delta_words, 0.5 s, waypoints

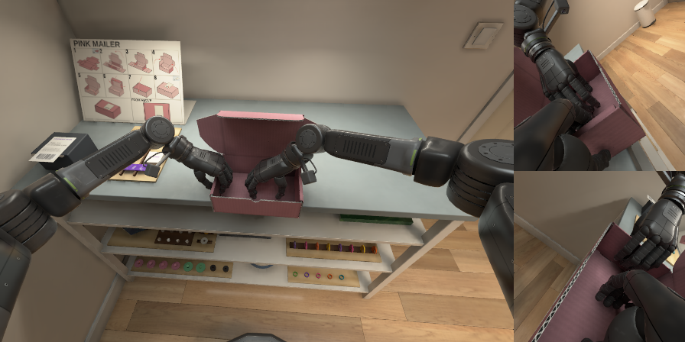R 30 532 411, 0 100 -3, -100 0 7, 53, tips 16 15 124, 21 84 125, 4 83 124, -12 88 122, -27 89 109. L -113 518 422, 13 99 0, -99 13 9, 4, tips 16 -39 122, 21 -57 124, 4 -58 123, -12 -62 120, -27 -61 109. Base. Head 2 45. Camera 1408, 0 72 69, 100 0 0

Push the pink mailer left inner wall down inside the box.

R right 4 down 18 near 4 tipnear 1 open 10t499493501i500502500m500503501r500500500l500500500 L right 4 up 2 tipleft 2 close 4t505466481i499519492m501509497r500503500l500502500 B500500500 E499499
